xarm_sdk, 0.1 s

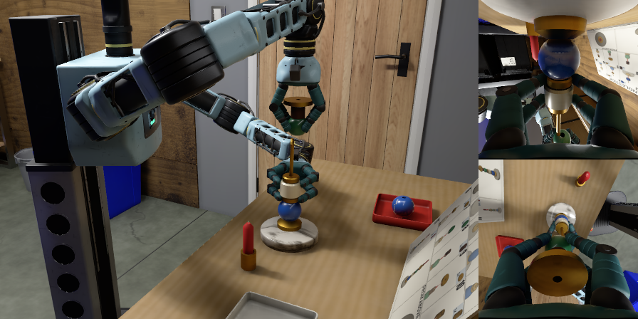R 447 -185 266, 1 -1 -100, -98 20 -1, 19, tips 19 -17 130, 19 18 130, -19 16 129, -19 -18 130. L 439 -176 115, -21 -98 0, 98 -21 0, 29, tips 19 24 130, 19 -21 129, -19 -26 130, -19 27 130. Base. Camera 339 -1013 495, -1 94 -35, 100 1 -1
right.set_servo_cartesian([446.8, -185.4, 265.6, -179.4, -0.3, -101.4])
right.set_gripper_position(147)
right.move_thumb(18.9, -17.4, 129.5)
right.move_index(18.6, 18.0, 129.9)
right.move_middle(-18.6, 15.8, 129.4)
right.move_ring(-18.6, -17.6, 129.5)
left.set_servo_cartesian([438.6, -175.9, 115.4, -26.9, 89.9, -129.2])
left.set_gripper_position(224)
left.move_thumb(18.6, 24.3, 129.7)
left.move_index(18.6, -21.3, 129.3)
left.move_middle(-18.6, -26.1, 130.4)
left.move_ring(-18.6, 26.7, 130.1)
base.move(0.0, 0.0, 0.0)

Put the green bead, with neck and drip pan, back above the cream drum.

right.set_servo_cartesian([438.6, -179.1, 265.4, -180.1, -0.2, -101.4])
right.set_gripper_position(37)
right.move_thumb(18.1, -6.3, 125.7)
right.move_index(18.6, -2.3, 121.1)
right.move_middle(-18.6, -0.7, 122.5)
right.move_ring(-18.6, 0.7, 121.7)
left.set_servo_cartesian([438.9, -176.0, 115.3, -37.5, 89.9, -139.8])
left.set_gripper_position(114)
left.move_thumb(18.6, 15.7, 127.5)
left.move_index(18.6, -6.4, 124.1)
left.move_middle(-18.6, -3.2, 122.1)
left.move_ring(-18.6, 5.8, 123.6)
